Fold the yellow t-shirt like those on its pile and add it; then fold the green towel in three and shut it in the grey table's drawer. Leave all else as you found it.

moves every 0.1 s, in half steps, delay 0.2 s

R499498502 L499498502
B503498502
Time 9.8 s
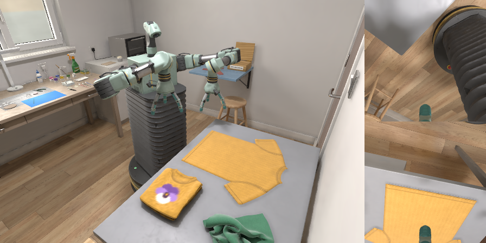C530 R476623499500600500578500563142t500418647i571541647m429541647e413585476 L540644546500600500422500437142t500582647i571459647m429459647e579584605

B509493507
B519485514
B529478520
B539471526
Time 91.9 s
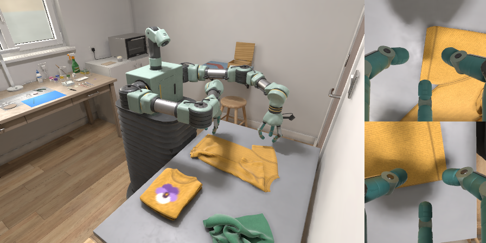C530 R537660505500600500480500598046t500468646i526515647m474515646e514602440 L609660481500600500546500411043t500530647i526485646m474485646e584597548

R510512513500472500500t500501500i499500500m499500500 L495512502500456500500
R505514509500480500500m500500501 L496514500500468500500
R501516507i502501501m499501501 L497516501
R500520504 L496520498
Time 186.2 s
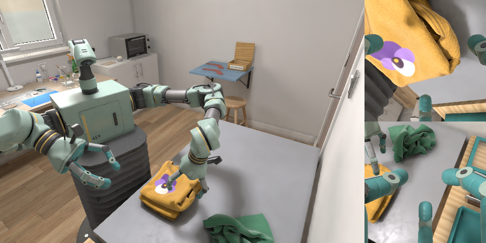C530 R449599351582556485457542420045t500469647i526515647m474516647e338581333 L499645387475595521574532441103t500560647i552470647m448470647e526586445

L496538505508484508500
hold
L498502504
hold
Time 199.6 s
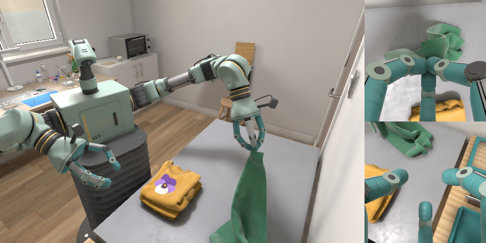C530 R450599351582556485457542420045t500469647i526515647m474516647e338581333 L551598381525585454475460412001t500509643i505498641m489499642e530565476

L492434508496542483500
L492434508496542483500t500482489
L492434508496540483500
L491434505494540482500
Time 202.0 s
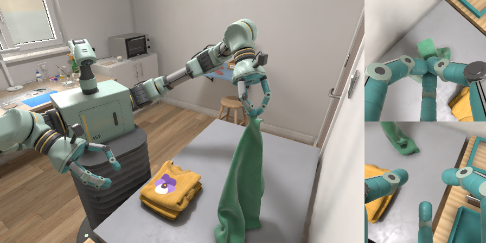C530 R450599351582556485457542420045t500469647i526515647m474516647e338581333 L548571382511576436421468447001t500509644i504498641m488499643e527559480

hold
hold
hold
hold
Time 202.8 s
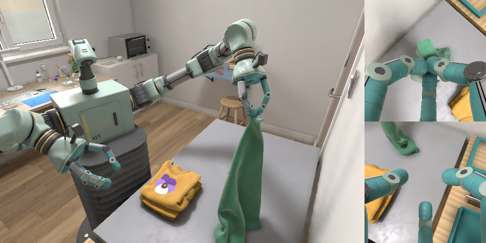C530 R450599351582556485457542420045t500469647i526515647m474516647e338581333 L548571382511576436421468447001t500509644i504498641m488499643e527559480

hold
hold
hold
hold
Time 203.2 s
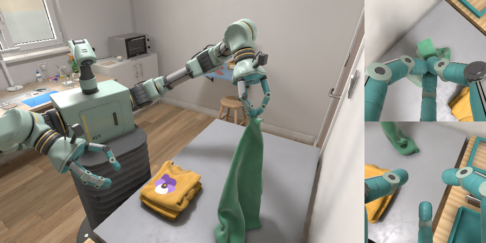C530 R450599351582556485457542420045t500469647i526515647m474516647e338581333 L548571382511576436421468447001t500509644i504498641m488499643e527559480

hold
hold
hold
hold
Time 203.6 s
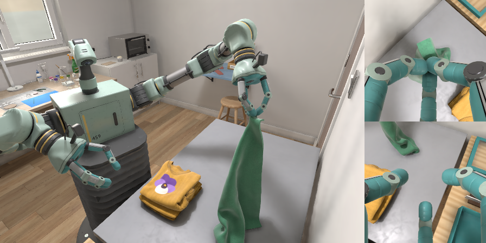C530 R450599351582556485457542420045t500469647i526515647m474516647e338581333 L548571382511576436421468447001t500509644i504498641m488499643e527559480

hold
hold
hold
hold
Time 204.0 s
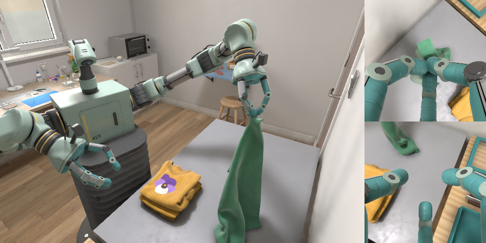C530 R450599351582556485457542420045t500469647i526515647m474516647e338581333 L548571382511576436421468447001t500509644i504498641m488499643e527559480

hold
hold
hold
hold
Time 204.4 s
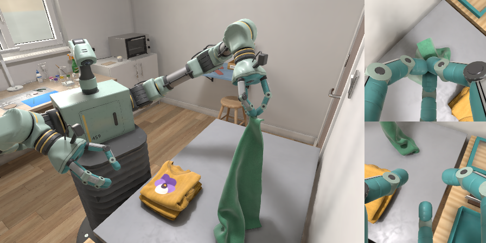C530 R450599351582556485457542420045t500469647i526515647m474516647e338581333 L548571382511576436421468447001t500509644i504498641m488499643e527559480

hold
hold
hold
hold
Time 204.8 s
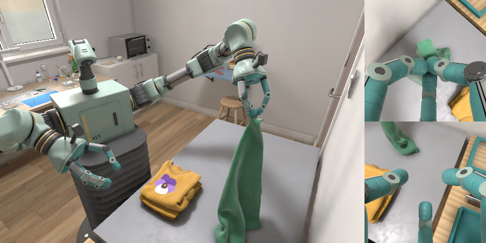C530 R450599351582556485457542420045t500469647i526515647m474516647e338581333 L548571382511576436421468447001t500509644i504498641m488499643e527559480

hold
hold
hold
hold
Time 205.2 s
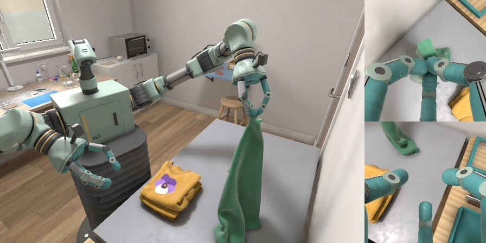C530 R450599351582556485457542420045t500469647i526515647m474516647e338581333 L548571382511576436421468447001t500509644i504498641m488499643e527559480

hold
hold
hold
hold
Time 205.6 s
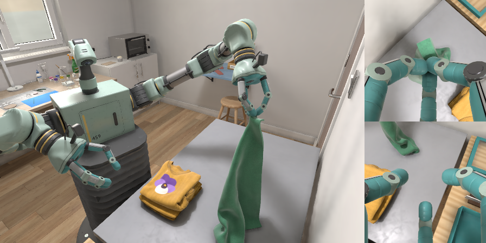C530 R450599351582556485457542420045t500469647i526515647m474516647e338581333 L548571382511576436421468447001t500509644i504498641m488499643e527559480

hold
hold
hold
hold
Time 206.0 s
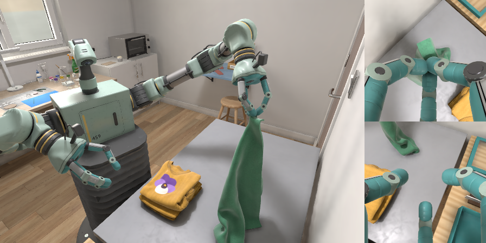C530 R450599351582556485457542420045t500469647i526515647m474516647e338581333 L548571382511576436421468447001t500509644i504498641m488499643e527559480

R518508510501494498500t500499500i501501500m499500500
R538520518500490496500t500497500i503502500m497501500
R555528525500486494500
R561532526500484494500t500497500i503502500m497502500
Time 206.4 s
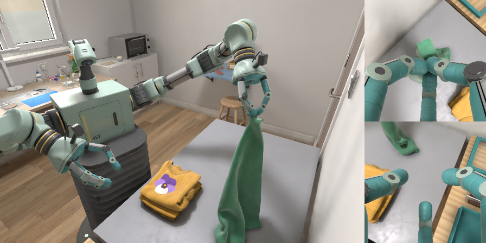C530 R450599351582556486458542420045t500469647i526515647m474516647e339581333 L548571382511576436421468447001t500509644i504498641m488499643e527559480

R561530526501484492500t500497500i503501500m497502500
R558530527499484491500t500497500i503502500m497502500
R556530528499484491500t500497500
R556530526499484491500t500497500i503502500m497502500
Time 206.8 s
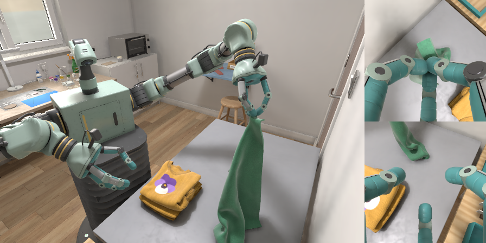C530 R460604355585553493466543416053t500465647i530517647m470517647e348585330 L548571382511576436421468447001t500509644i504498641m488499643e527559480

R558530527501484492500t500497500
R559530525500484494500t500497500i503501500m497502500
R558530527500484494500t500497500i503501500e557530494
R558530527499484493500t500497500i503502500m497502500e556530495
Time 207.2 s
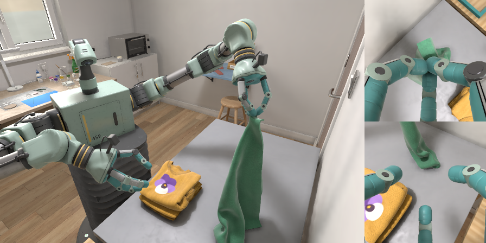C530 R470610360587549502477545414061t500462647i533519647m467519647e357590328 L548571382511576436421468447001t500509644i504498641m488499643e527559480

R558530527499484491500t500497500i503502500e555534497
R558530527499484491500t500497500i503502500m497502500e555536499
R559530525501484492500t500497500m497502500e556536502
R559530525501484492500t500497500i503502500m497502500e555532504
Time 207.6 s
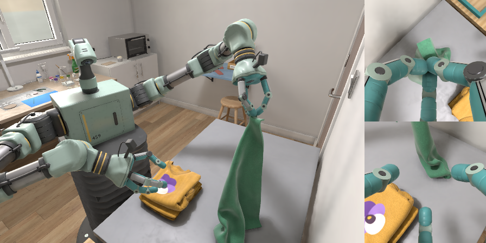C530 R481615365588546510487545412068t500458647i536521647m464521647e366595327 L548571382511576436421468447001t500509644i504498641m488499643e527559480

R558530527501484492500t500497500i503502500m497501500e557534504
R556530526499484491500t500497500i503502500m497502500
R556530526499484491500t500497500i503502500m497501500
R553528522500486494500i502501500
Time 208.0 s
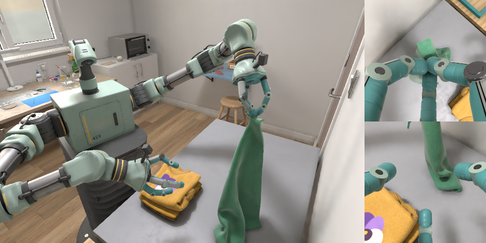C530 R492621369589541519497546411075t500455647i539523647m461523647e375601328 L548571382511576436421468447001t500509644i504498641m488499643e527559480

R538520518500490496500
hold
hold
hold
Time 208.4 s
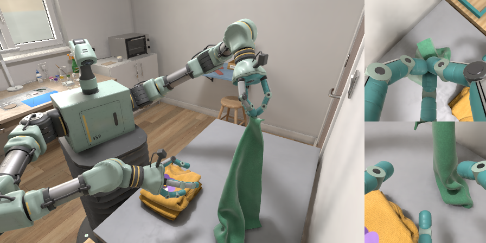C530 R501626373589538527507546412080t500452647i542524647m458524647e384605329 L549571382511576436421468447001t500509644i504498641m488499643e527559480

hold
hold
hold
hold
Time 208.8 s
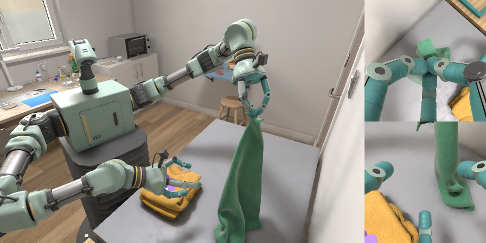C530 R502626374589538527508546412080t500452647i542524647m458524647e385606329 L548571382511576436421468447001t500509644i504498641m488499643e527559480

hold
hold
hold
hold
hold
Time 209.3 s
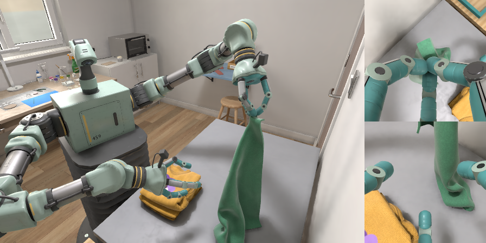C530 R502626374589538527507546412080t500452647i542524647m458524647e385606329 L549571382511576436421468447001t500509644i504498641m488499643e527559480

hold
hold
hold
hold
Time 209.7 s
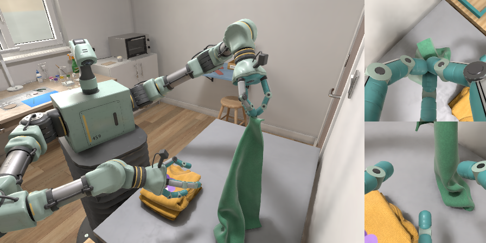C530 R502626374589538527507546412080t500452647i542524647m458524647e385606329 L549571382511576436421468447001t500509644i504498641m488499643e527559480

hold
hold
hold
hold
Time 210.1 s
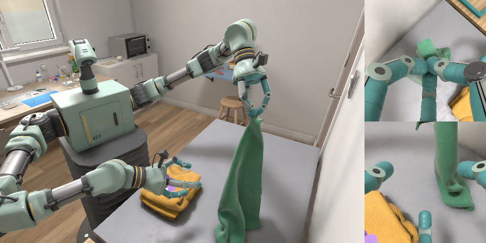C530 R502626373589538527507546412080t500452647i542524647m458524647e385606329 L548571382511576436421468447001t500509644i504498641m488499643e527559480

hold
hold
hold
hold
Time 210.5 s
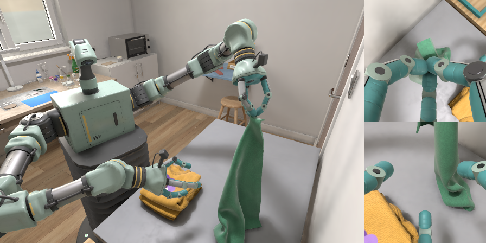C530 R502626373589538527507546412080t500452647i542524647m458524647e385606329 L548571382511576436421468447001t500509644i504498641m488499643e527559480

hold
hold
hold
hold
hold
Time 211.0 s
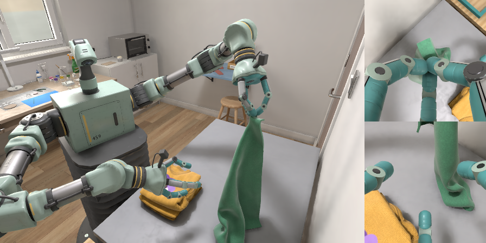C530 R502626374589538527507546412080t500452647i542524647m458524647e385606329 L549571382511576436421468447001t500509644i504498641m488499643e527559480

hold
hold
R511494509508506501500t500502500i498499500m502499500
R525492519519512501500t500507499i491495499m509495499
R536490528526516505500t500505500i496497500m504498500
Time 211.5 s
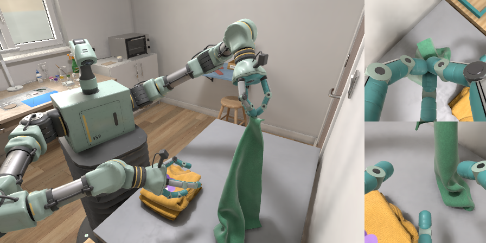C530 R502626374589538527507546412080t500452647i542524647m458524647e385606329 L549571382511576436421468447001t500509644i504498641m488499643e527559480

R539492531529518503500t500508499i491495498m509495498
R540490530526518505500t500502500i498499500m502499500
R538490529527518503500t500505499i493496499m507496499
R536488528526518505500t500512498i486492497m515492497
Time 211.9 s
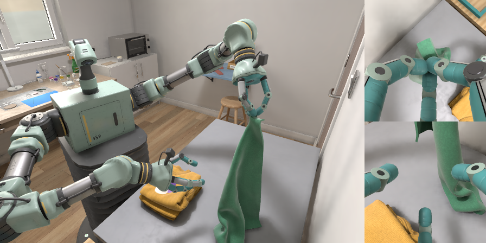C530 R506625376590537525501555417068t500457646i536521646m464521647e391611331 L548571382511576436421468447001t500509644i504498641m488499643e527559480

R536488528527516503500t500504501i497498501m503498501
R538490529526516505500t500499501m500500501
R538490529527518503500t500502500i497498500m503498500
R537490531526518505500t500503500i500500501m500500501
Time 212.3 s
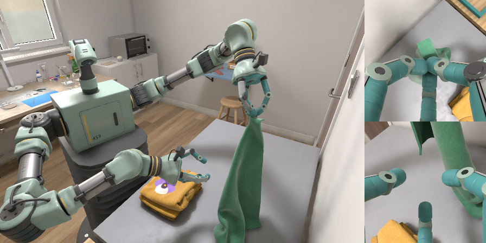C530 R514624382591535521490569429044t500468645i525515645m475514645e400616335 L549571382511576436421468447001t500509644i504498641m488499643e527559480

R534490527524518504500t500504499i495497499m504498499
R525492519516512503500t500500501i502501501m498502501
Rt500500501
R501496503503502499500
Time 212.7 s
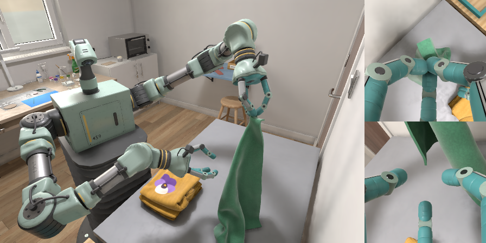C530 R521623387592535518481579442044t500468646i526515646m475515646e409620340 L549571382511576436421468447001t500509644i504498641m488499643e527559480

hold
Rm499500500
hold
hold
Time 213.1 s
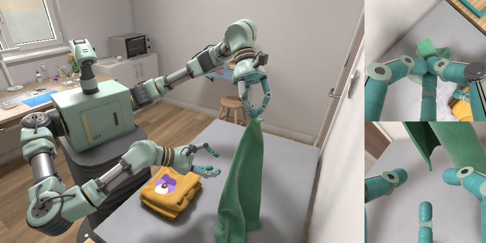C530 R523622388592534516479581445047t500468647i527516647m473516647e411621342 L549571382511576436421468447001t500509644i504498641m488499643e527559480

hold
hold
hold
hold
hold
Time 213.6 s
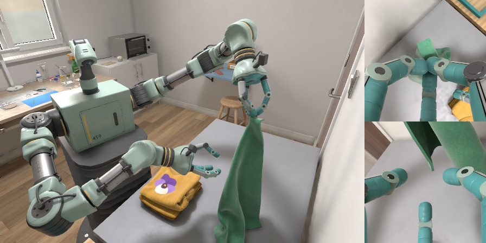C530 R523622388593534516480581445047t500468647i527516647m473516647e411621342 L549571382511576436421468447001t500509644i504498641m488499643e527559480

hold
hold
R511498505500496500500e509494504
R527500509500494500500e520492510
R538502512500490500500e528490516
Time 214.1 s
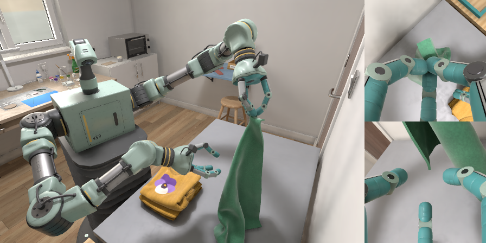C530 R523622388593534516480581445047t500468647i527516647m473516647e411621342 L549571382511576436421468447001t500509644i504498641m488499643e527559480

R541504511500490500500e529496519
R539504510500490500500e527494518
R536506508501492498500e529496519
R532504507501494498500
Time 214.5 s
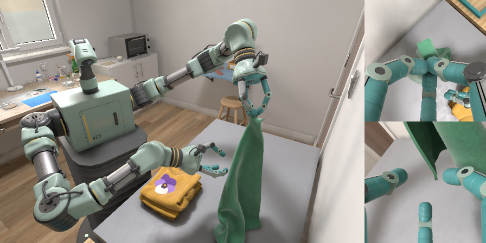C530 R529623389591535521482581444047t500468647i527516647m473516647e415619344 L549571382511576436421468447001t500509644i504498641m488499643e527559480

R529506508
R527504507
R526506506
R524508506
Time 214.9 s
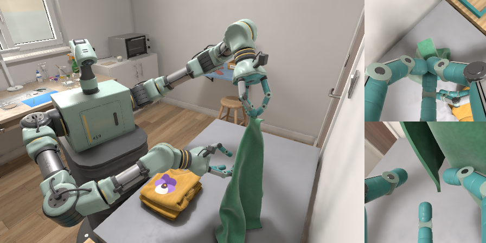C530 R536625391591534525485581444047t500468647i527516647m473516647e419619347 L549571382511576436421468447001t500509644i504498641m488499643e527559480

R522508505
R522508505
R519506501
R512504503
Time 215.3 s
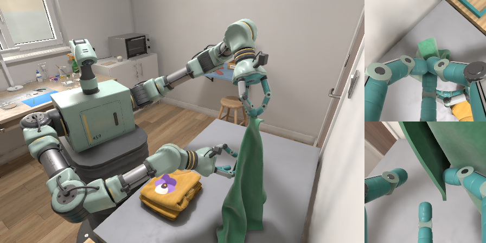C530 R540626392591534525485582444047t500468647i527516647m473516647e422619350 L549571382511576436421468447001t500509644i504498641m488499643e527559480

R504500502
hold
hold
hold
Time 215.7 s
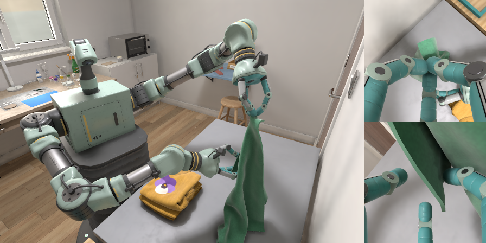C530 R543628392591534525485581444047t500468647i527516647m473516647e424619352 L549571382511576436421468447001t500509644i504498641m488499643e527559480

hold
hold
R494496500
hold
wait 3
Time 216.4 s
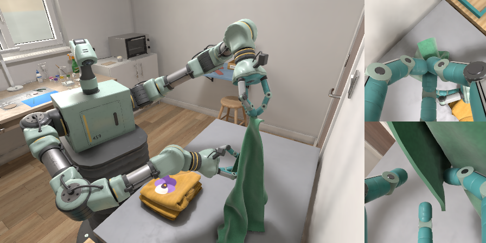C530 R543627392591534525485581444047t500468647i527516647m473516647e424619352 L549571382511576436421468447001t500509644i504498641m488499643e527559480

hold
Rt500503499i497499499m503498499
Rt500510497i488493496m512493496
Rt500503499i497498499m503498499
Rt500509497i489494496m511494496
Rt500498502i503502502m497502502
Rt500502500i496498500m503498500
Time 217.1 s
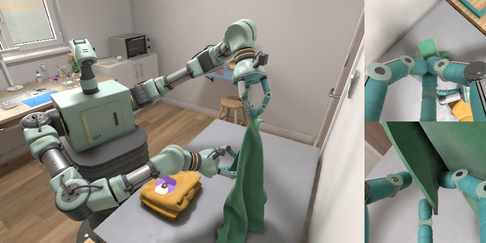C530 R543627392591534525485581444032t500475645i520512645m480512645e424619352 L549571382511576436421468447001t500509644i504498641m488499643e527559480

Rt500498502i502501503m498501503
Rt500503499i497498499m503498499
Rt500511496i487493494m513492494
Rt500501500i499499500m501499500
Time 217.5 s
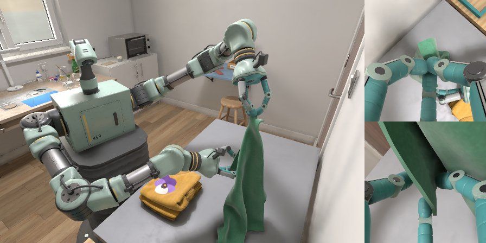C530 R543627392591534525485581444029t500476646i519511645m481511645e424619352 L549571382511576436421468447001t500509644i504498641m488499643e527559480

Rt500504499i493496498m507496498
Rt500495503i507504504m493504504
Rt500500502i502501503m498501503
Rt500501502
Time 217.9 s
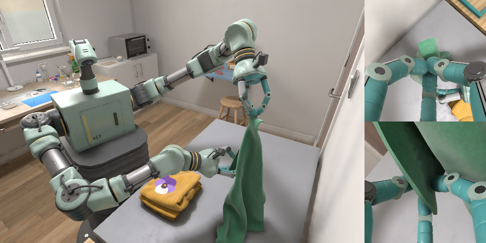C530 R543627392591534525485581444015t500481644i512507644m488507644e424619352 L549571382511576436421468447001t500509644i504498641m488499643e527559480

Rt500499500m500501500
Rt500504498i494496497m507496497
Rt500503500i497498500m503498500
Ri497498500m503498501
Rt500502501
